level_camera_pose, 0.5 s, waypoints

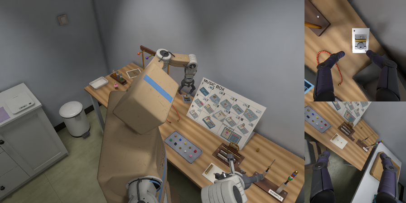R 289 707 340, 44 73 52, 90 -38 -23, 126, tips 0 -74 146, 0 74 147. L 216 980 1127, -2 98 17, 100 1 10, 55, tips 0 37 146, 0 -35 147. Base. Camera 1069, -3 69 73, 100 4 0
R572677335544573552590462477126t500500500i500500500 L554745532498598517600501510055t500500500i500500500 B500500500

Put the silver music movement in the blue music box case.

L559747537499599516600500507056t500499500i500499500
